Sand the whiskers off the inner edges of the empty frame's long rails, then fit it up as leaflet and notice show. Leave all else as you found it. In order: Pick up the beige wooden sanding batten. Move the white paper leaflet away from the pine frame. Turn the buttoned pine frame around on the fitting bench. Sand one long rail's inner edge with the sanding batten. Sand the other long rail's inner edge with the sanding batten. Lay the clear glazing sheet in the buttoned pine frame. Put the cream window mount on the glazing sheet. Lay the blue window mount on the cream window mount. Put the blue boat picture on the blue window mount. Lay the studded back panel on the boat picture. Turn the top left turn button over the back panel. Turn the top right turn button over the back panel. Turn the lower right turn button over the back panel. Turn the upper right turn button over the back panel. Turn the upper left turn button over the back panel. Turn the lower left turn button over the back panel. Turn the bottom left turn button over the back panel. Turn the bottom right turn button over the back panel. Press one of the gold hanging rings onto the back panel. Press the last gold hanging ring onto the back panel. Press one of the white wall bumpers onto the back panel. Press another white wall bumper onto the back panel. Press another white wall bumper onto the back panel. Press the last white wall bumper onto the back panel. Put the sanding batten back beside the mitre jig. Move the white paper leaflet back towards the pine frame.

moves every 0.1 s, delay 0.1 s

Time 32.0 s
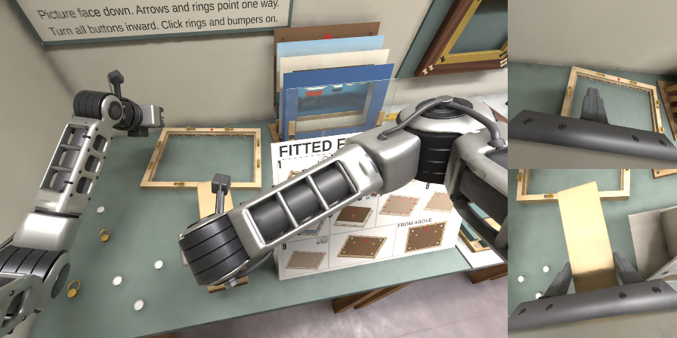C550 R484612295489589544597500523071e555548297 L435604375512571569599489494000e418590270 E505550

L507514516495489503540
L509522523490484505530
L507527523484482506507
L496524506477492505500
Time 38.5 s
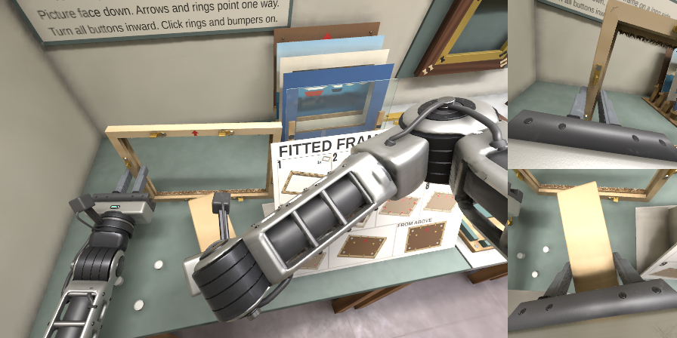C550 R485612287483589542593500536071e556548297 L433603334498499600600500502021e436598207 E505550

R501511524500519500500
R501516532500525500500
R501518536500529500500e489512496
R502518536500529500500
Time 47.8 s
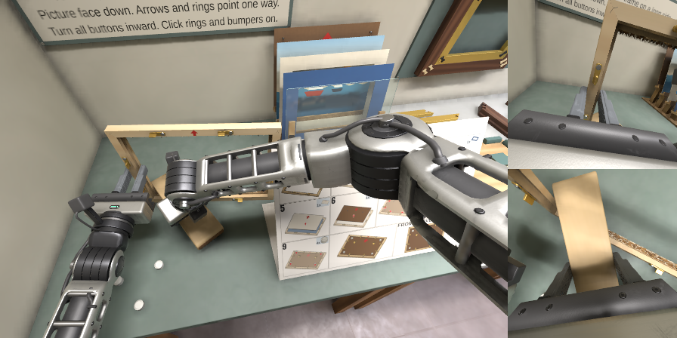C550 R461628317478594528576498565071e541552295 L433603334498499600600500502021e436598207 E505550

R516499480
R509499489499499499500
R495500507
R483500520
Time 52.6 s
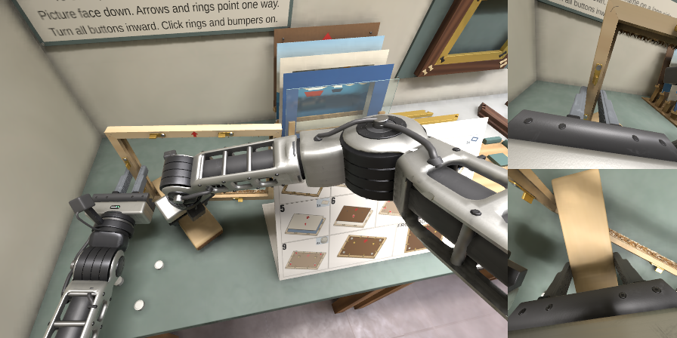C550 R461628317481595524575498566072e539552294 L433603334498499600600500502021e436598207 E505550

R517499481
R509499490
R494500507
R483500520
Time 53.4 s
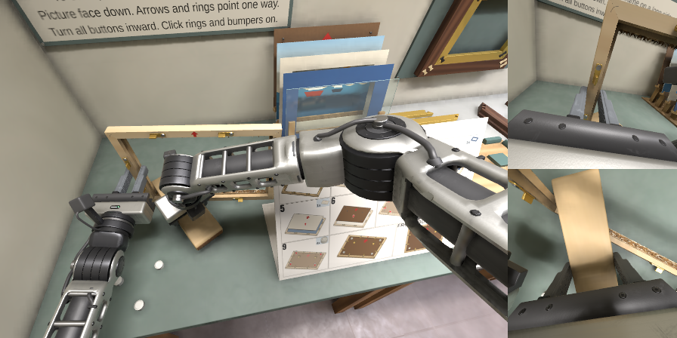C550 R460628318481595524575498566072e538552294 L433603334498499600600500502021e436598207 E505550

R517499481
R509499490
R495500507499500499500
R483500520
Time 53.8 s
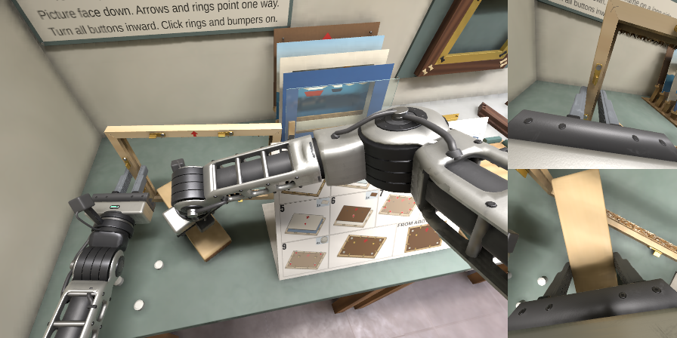C550 R465628312481595524575498566072e544550296 L433603334498499600600500502021e436598207 E505550

R483500519
R491500509
R505500493
R516499481
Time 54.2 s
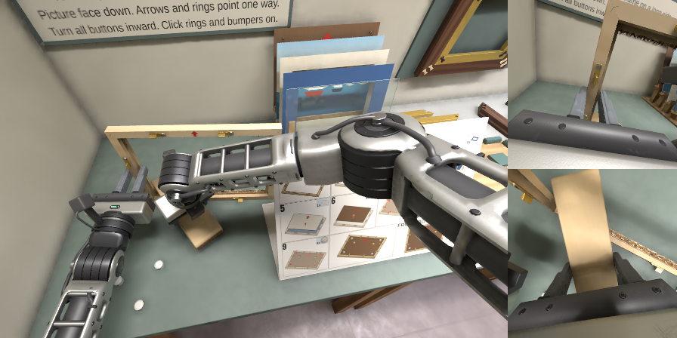C550 R460628318482596523575498566072e537551294 L433603334498499600600500502021e436598207 E505550

R517499481
R509499490
R495500507
R483500520
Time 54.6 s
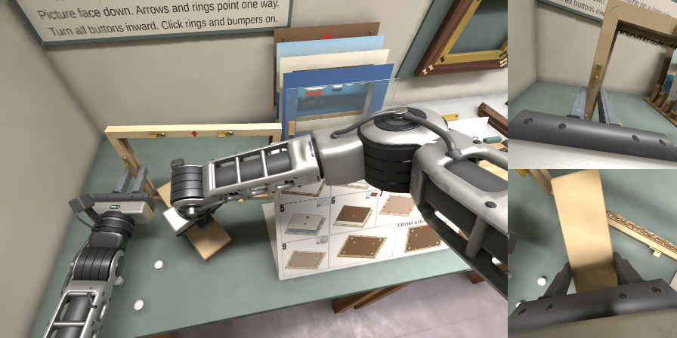C550 R465627312482596523575498566072e543550296 L433603334498499600600500502021e436598207 E505550

R483500518
R490500510500500500500
R496500504
hold
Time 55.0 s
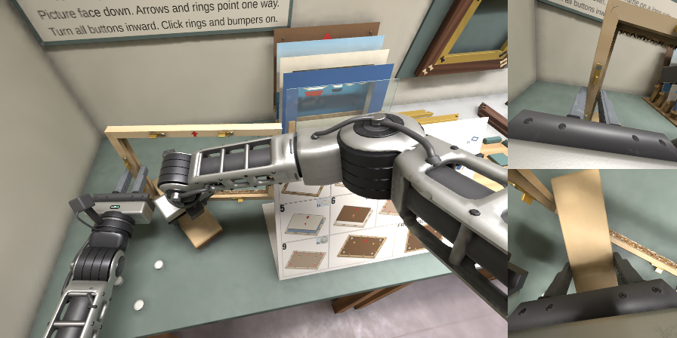C550 R460628319482596523575498566072e537551294 L433603334498499600600500502021e436598207 E505550

hold
hold
R505502499502508502500
R510503497504517504500 L501502500
R518503496503527503500
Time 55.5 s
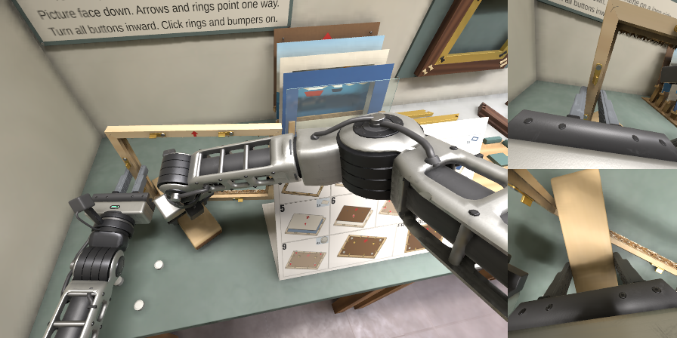C550 R460628318482595525578498563072e537551294 L433603334498499600600500502021e436598207 E505550

R523502496501534502500
R529501499499539501500 L500502501
R533500501499540501500
R534500502499535501500e514502502
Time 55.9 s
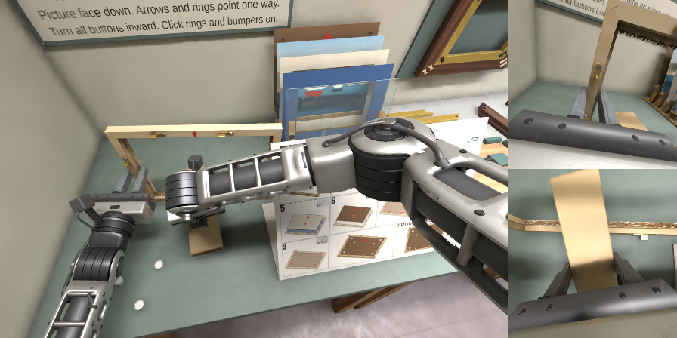C550 R472629317496594534599500512071e543554295 L433603334498499600600500502021e436598207 E505550

R532499503499527501500
R528499504500518501500
R521500499500511500500
R506500479500505500500
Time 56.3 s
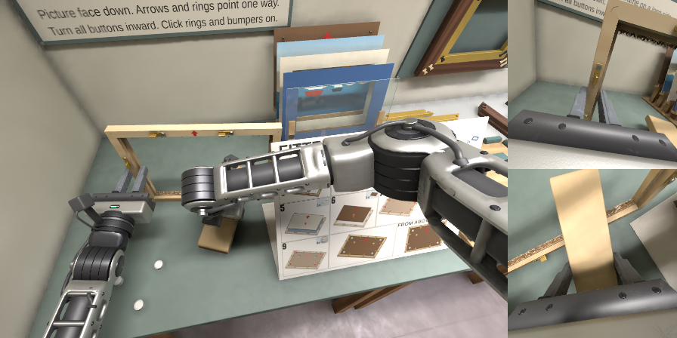C550 R484628318506594533598501478071e549554295 L433603334498499600600500502021e436598207 E505550

R493499462
R490499464
R494500482
R503500513499500500500
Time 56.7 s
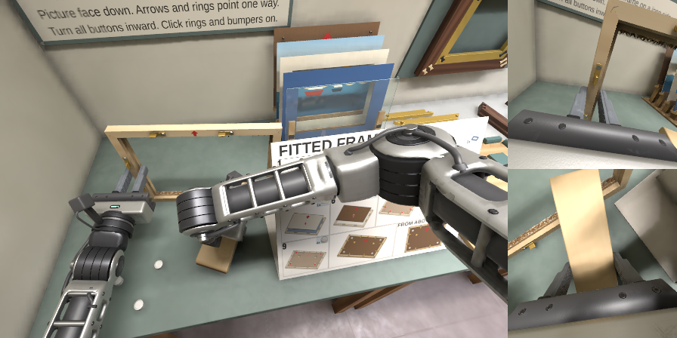C550 R484628306508594533597502474071e548556295 L433603334498499600600500502021e436598207 E505550

R510500537
R510500538
R505500520
R496499488
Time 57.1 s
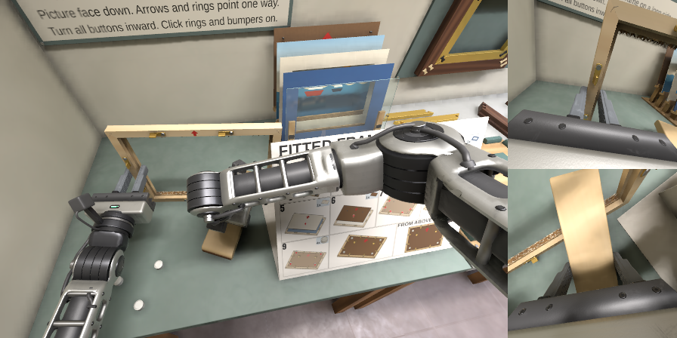C550 R486628316508594532596501474071e551555295 L433603334498499600600500502021e436598207 E505550

R490499463500500500500
R489499462e489503498 L500502500
R494500481
R504500514
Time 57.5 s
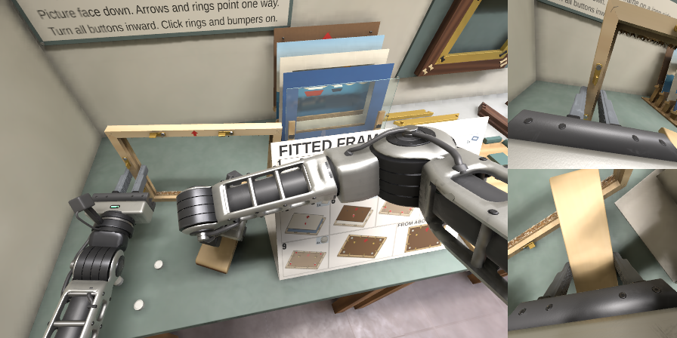C550 R483628306507594532596502474071e548556295 L433603334498499600600500502021e436598207 E505550

R510500537499500500500
R510499538
R505500519
R496500487
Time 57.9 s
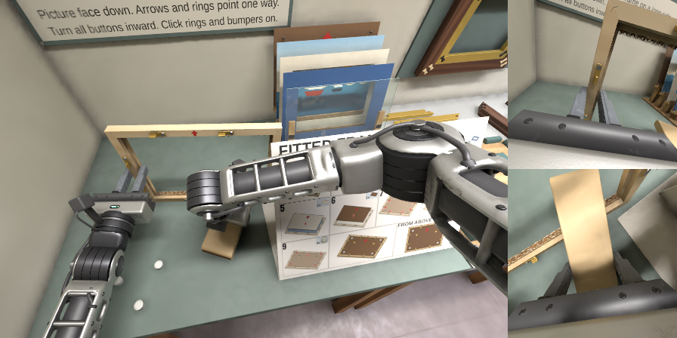C550 R486628317508595531596501474071e551554295 L433603334498499600600500502021e436598207 E505550

R490500463
R490499463
R495499481
R504500513499500500500
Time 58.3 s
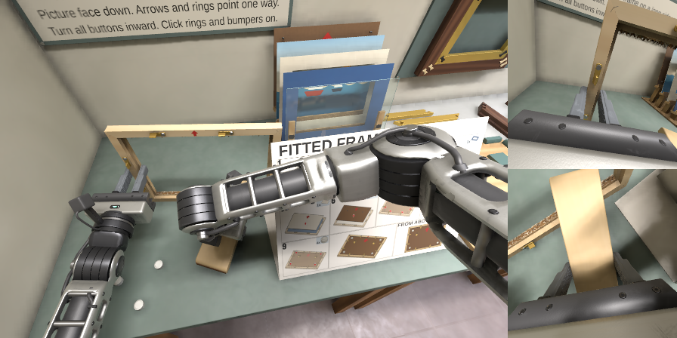C550 R483628305507595532596501474071e548556295 L433603334498499600600500502021e436598207 E505550

R509500537
R510500538
R505499520
R497500488
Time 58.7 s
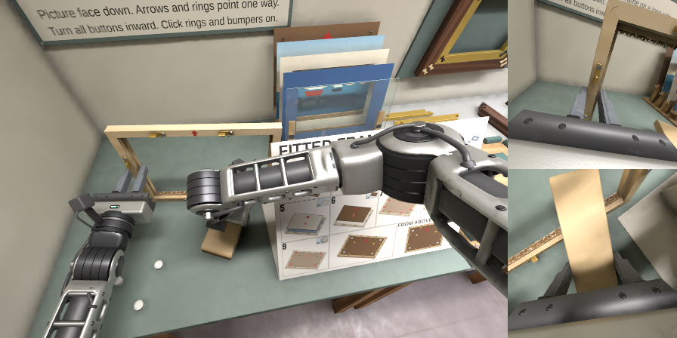C550 R486628316507595531596501474071e551555295 L433603334498499600600500502021e436598207 E505550

R490500463e492502498
R489499462
R494499481
R504501513499500500500
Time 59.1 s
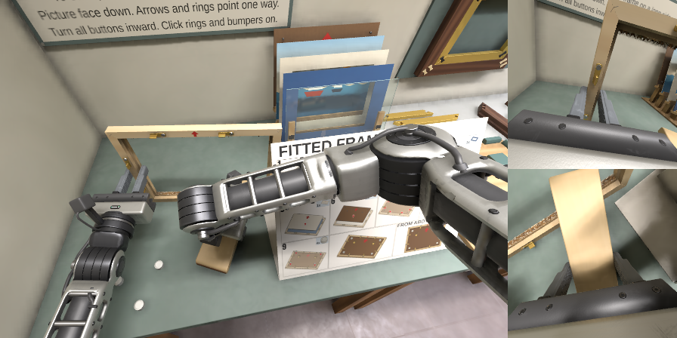C550 R483628305507595531597501474071e548556295 L433603334498499600600500502021e436599207 E505550

R510500537
R510499537
R504499521
R494500508500497500500
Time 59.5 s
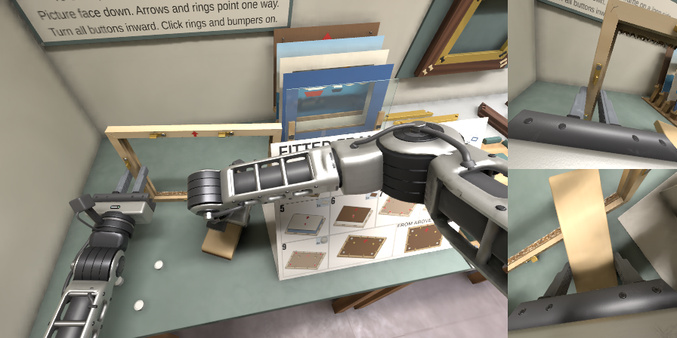C550 R486629316507595530597501474071e551555295 L433603334498499600600500502021e436598207 E505550

R483500502500492500500
R473501498500485500500
R469501496500478500500
R466501497499469499500
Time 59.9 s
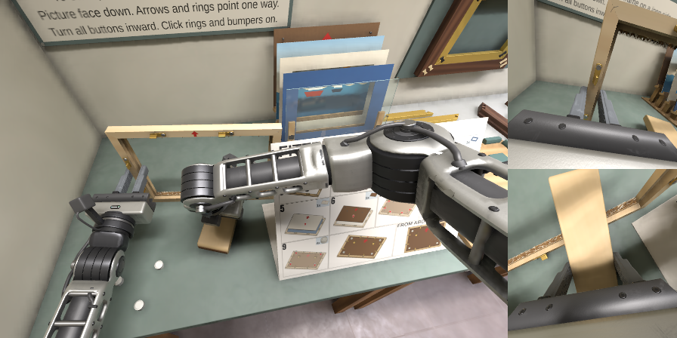C550 R478629317503595532599500490071e544554295 L433603334498499600600500502021e436598207 E505550

R466500499499462499500
R469500501499460499500
R475500504500463499500
R480500505500470499500
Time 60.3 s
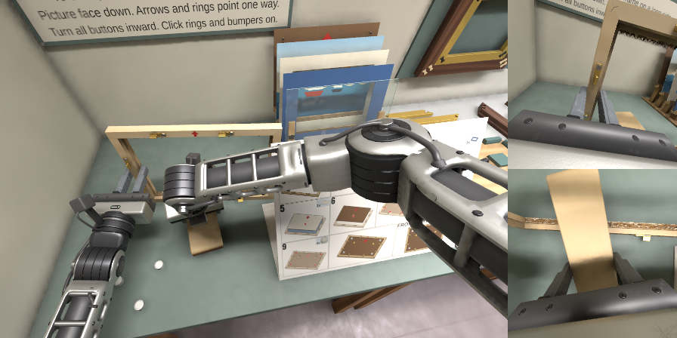C550 R466629317490595528593499537071e539553294 L433603334498499600600500502021e436598207 E505550

R487499503499477499500
R501499492499487500500
R515499482
R516499480
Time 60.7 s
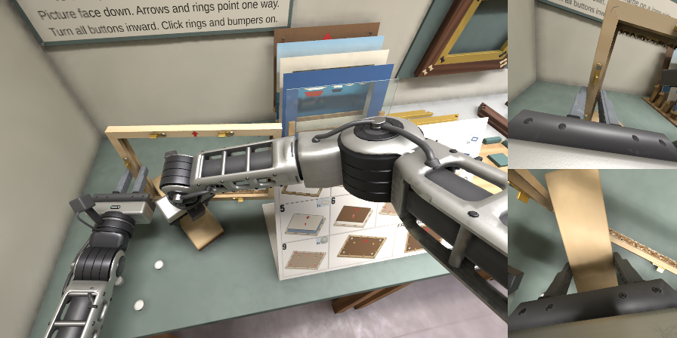C550 R461629317482596523576498565071e539552294 L433603334498499600600500502021e436598207 E505550

R508499489
R494500506500499499500
R484500519
R481499518
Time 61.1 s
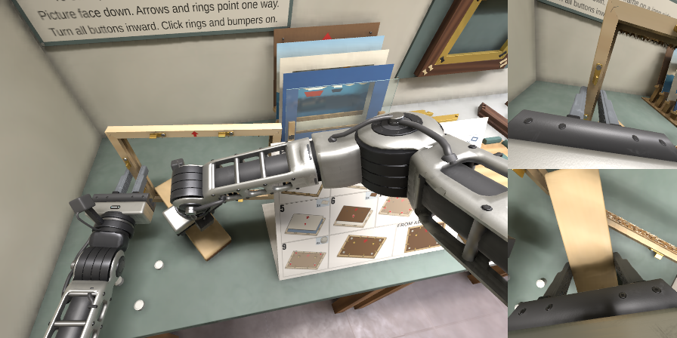C550 R465629314483596523575498566071e542552295 L432603334498499600600500502021e436598207 E505550

R490499509
R504499493
R516499481
R516499480
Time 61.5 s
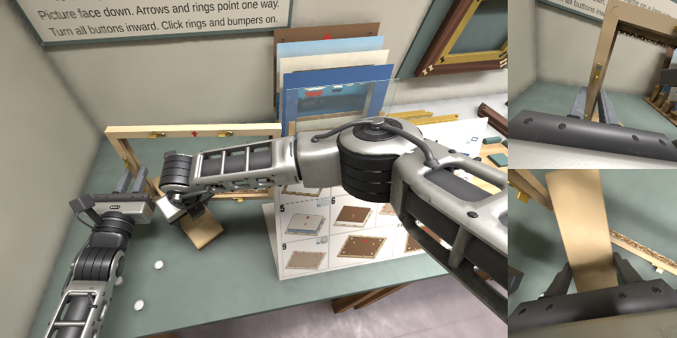C550 R461629317483596523576498565071e538552294 L433603334498499600600500502021e436598207 E505550

R509499489499499500500
R495500506
R483501520
R482500519500500500500
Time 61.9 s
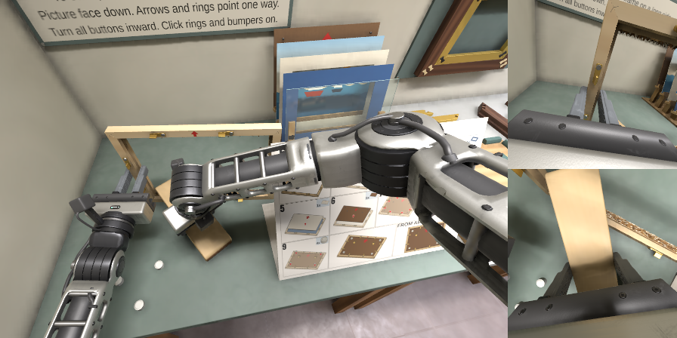C550 R463629315483596522575498566071e539552294 L432603334498499600600500502021e436598207 E505550

R490499509
R505500493e505496503
R516499481500499500500
R517499481
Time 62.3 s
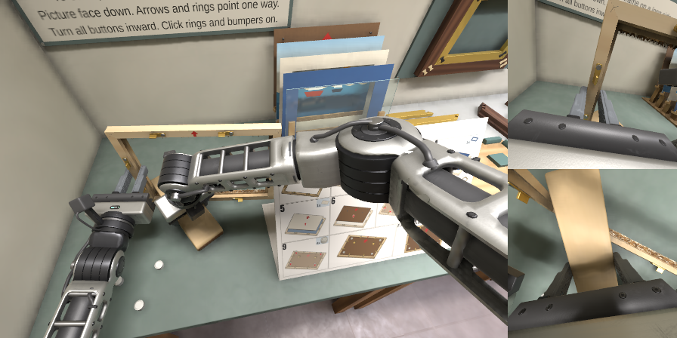C550 R461629317483596522576498565071e538552294 L433603334498499600600500502021e436598207 E505550

R509499490
R495500507
R484500520
R482500518
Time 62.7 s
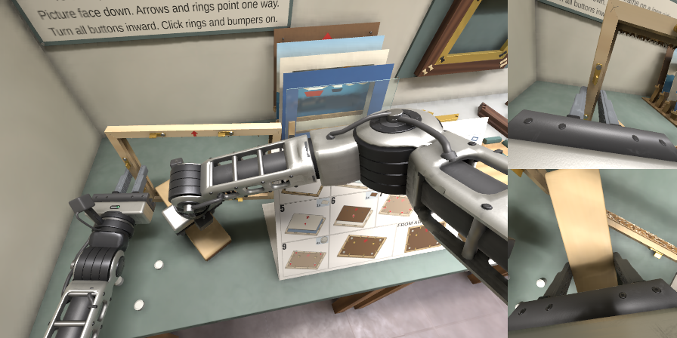C550 R465628314483596522575498566071e541551295 L432603334498499600600500502021e436598207 E505550

R489500510
R496500503500499500500
R498500501
hold
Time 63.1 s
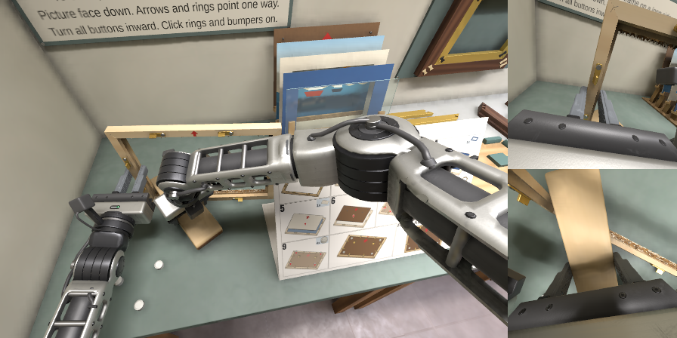C550 R460628319483596522575498566071e536551294 L432603334498499600600500502021e436598207 E505550

hold
R511500491497496498500
R521499483495494496500
R520499484
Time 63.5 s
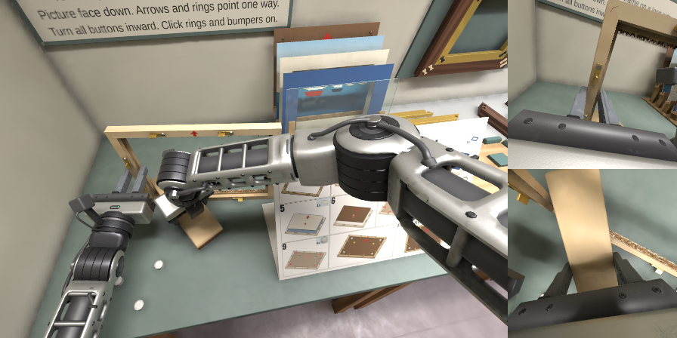C550 R461628318484597521574498567071e537551294 L433603334498499600600500502021e436598207 E505550

R509499491
R495500506
R484500518
R482501517
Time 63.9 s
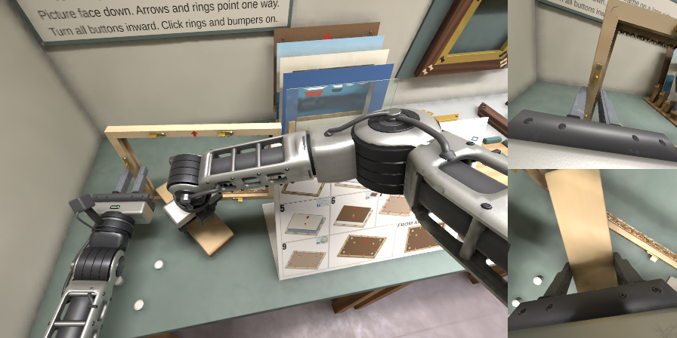C550 R466628315486598517572498570071e540550295 L432603334498499600600500502021e436598207 E505550

R490501508499499500500
R505501494
R516501483
R517501482
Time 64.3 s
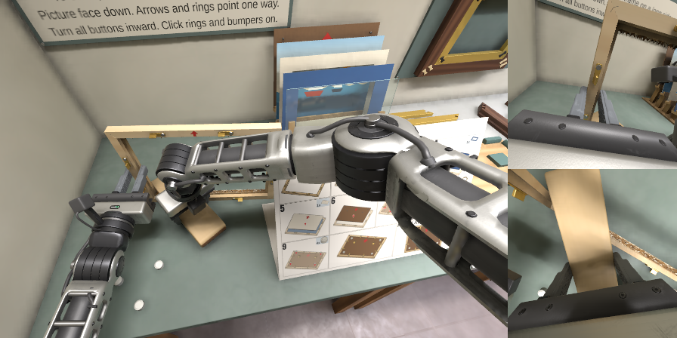C550 R462628318486598517572498569071e536551294 L433603334498499600600500502021e436598207 E505550

R509500490
R494500505
R484501517
R482501517500500500500
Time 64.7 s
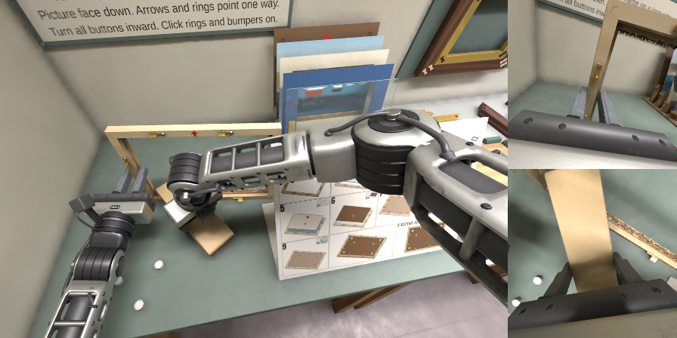C550 R466628315487598516572498570071e540550295 L432603334498499600600500502021e436598207 E505550

R490501508
R505501494
R516501483499499500500
R516500482
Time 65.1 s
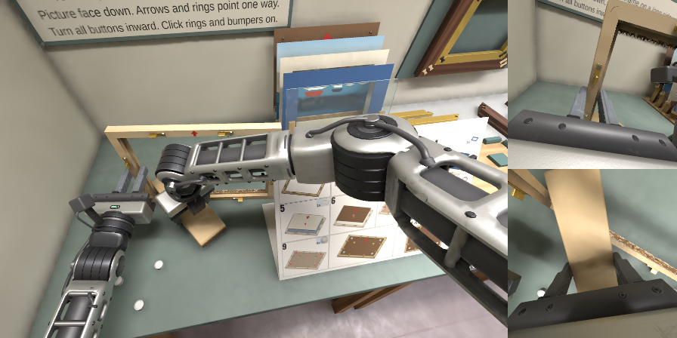C550 R463628317487598517572498569071e539551295 L433603334498499600600500502021e436598207 E505550

R508500490
R495500506
R484500518
R482500517
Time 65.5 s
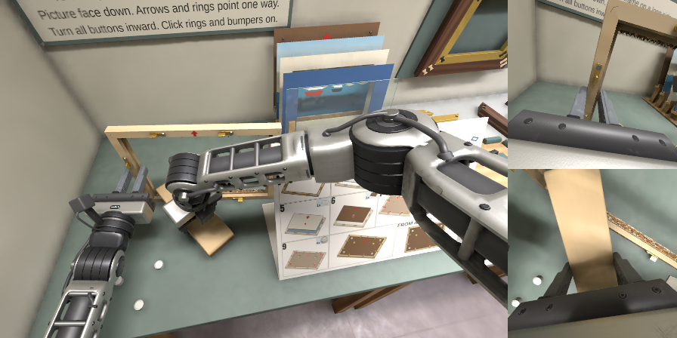C550 R466628315488598516572498570071e540550295 L432603334498499600600500502021e436598207 E505550

R490501508
R505501494499499500500
R516500483
R516500482
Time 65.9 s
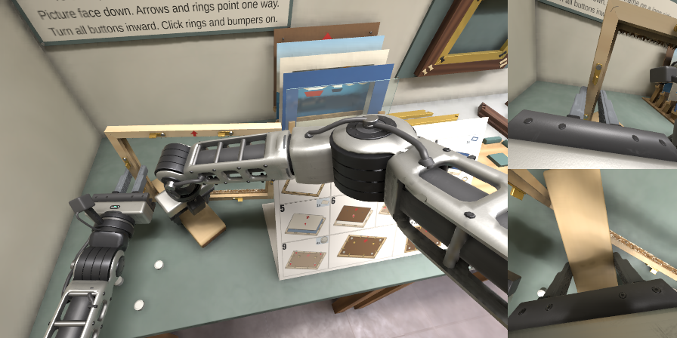C550 R462628318488598516572498569071e536551294 L433603334498499600600500502021e436598207 E505550

R508500491
R494500506
R484500518
R482500517
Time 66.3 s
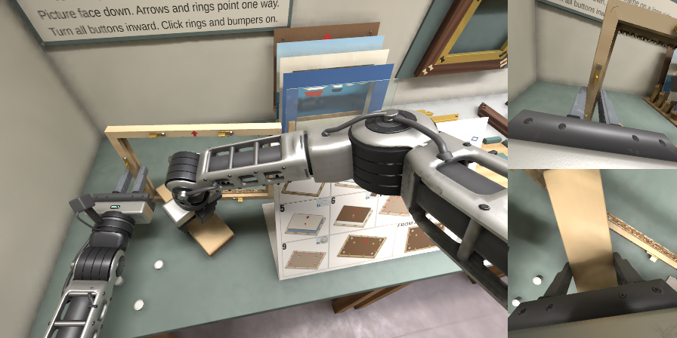C550 R466628315488598515572498570071e539551295 L432603334498499600600500502021e436598207 E505550

R491501508
R505501493
R516500483
R516500483
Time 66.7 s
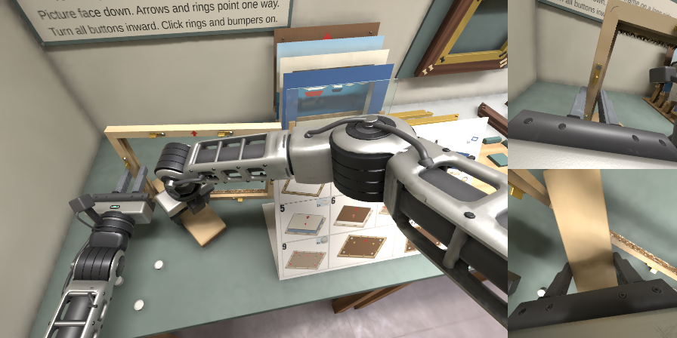C550 R462628318488598516572498569071e536551294 L433603334498499600600500502021e436598207 E505550

R508500491499499499500
R494500506
R484500517
R482500517
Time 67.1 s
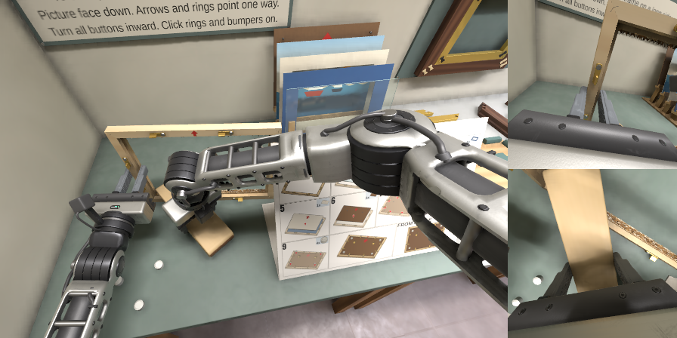C550 R464628316489598515572498569071e536551294 L432603334498499600600500502021e436599207 E505550

R490501508
R505501494
R516500483
R516500482
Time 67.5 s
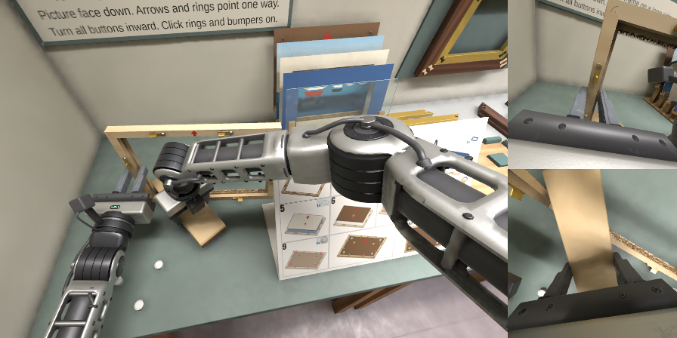C550 R462628318489598516572497569071e535551294 L433603334498499600600500502021e436598207 E505550

R509500491
R495500506499499499500
R484500518
R482500516
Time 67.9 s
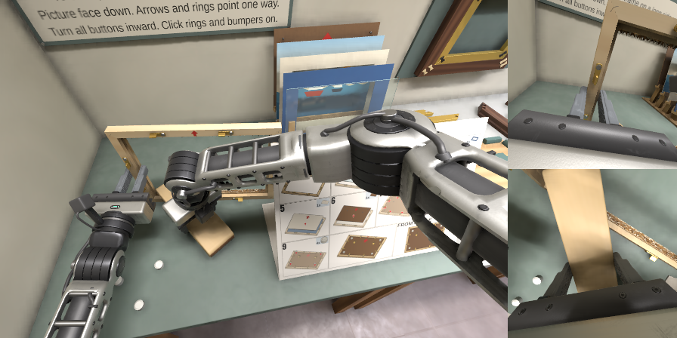C550 R466628315489598514571498570071e539551295 L432603334498499600600500502021e436599207 E505550

R490501508
R504501494
R515500483
R517500482
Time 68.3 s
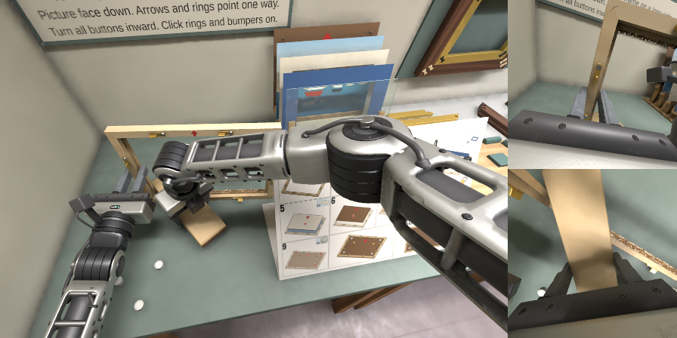C550 R462628318489598515572497569071e534551293 L433603334498499600600500502021e436598207 E505550

R509500490499499500500
R494500506
R484500518
R483500516499500500500
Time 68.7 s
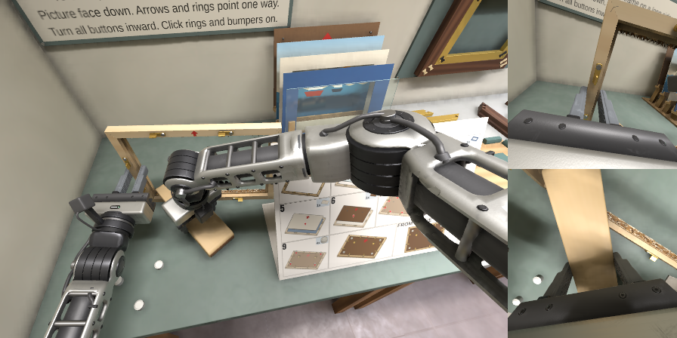C550 R466628315489598514571498570071e538551295 L432603334498499600600500502021e436598207 E505550

R491501508
R505501494
R516501483
R516500483
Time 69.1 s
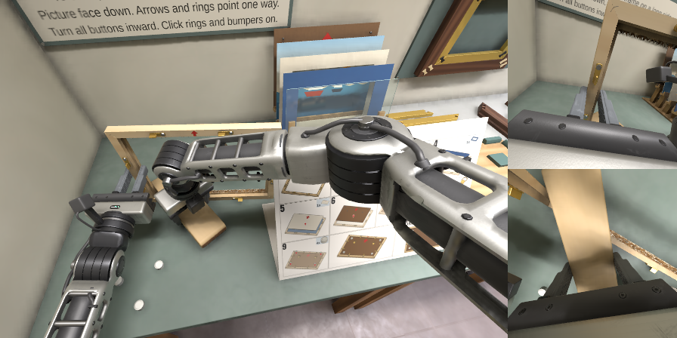C550 R462628318490598514572498569071e534551293 L433603334498499600600500502021e436598207 E505550

R508499491
R495500506
R484500517500500499500
R483500516
